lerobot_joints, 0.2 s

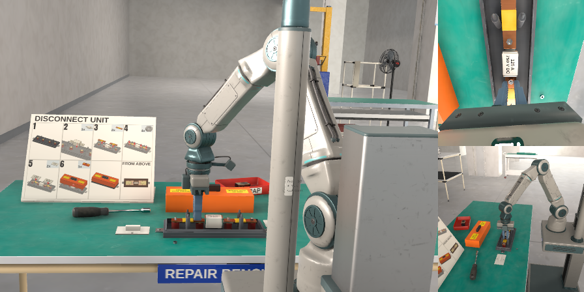R joints -20 25 18 113 -10 44 -49, 438 258 899, 0 0 -100, -100 -4 0, 13. Torso joints 469. Base. Camera -860 358 1339, 98 -12 -18, -11 -99 4
{"j1.pos": -19.7, "j2.pos": 25.0, "j3.pos": 17.8, "j4.pos": 112.7, "j5.pos": -10.4, "j6.pos": 43.8, "j7.pos": -48.7, "grip.pos": 12, "t1.pos": 469.3, "forward.pos": 0.0, "left.pos": 0.0, "turn_left.pos": 0.0}

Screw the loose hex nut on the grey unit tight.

{"j1.pos": -14.1, "j2.pos": 25.5, "j3.pos": 24.7, "j4.pos": 113.2, "j5.pos": -14.7, "j6.pos": 44.4, "j7.pos": -72.9, "grip.pos": 12, "t1.pos": 469.3, "forward.pos": 0.2, "left.pos": 0.0, "turn_left.pos": 0.0}
